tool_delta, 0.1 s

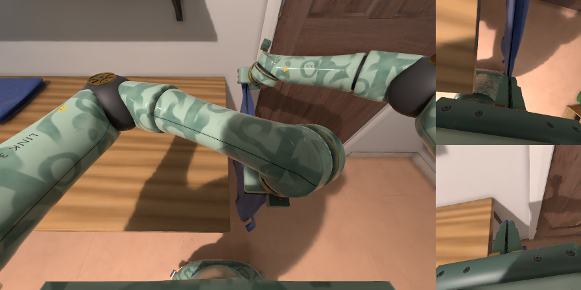R 116 356 578, -11 62 78, 99 4 10, 2. L 113 364 130, 10 98 16, 99 -9 -7, 3. Base. Head 0 54. Camera 1210, 0 81 58, 100 0 0

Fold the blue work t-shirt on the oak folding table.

R500500500500500500498 L500500500500500500498 B500500500 E500499
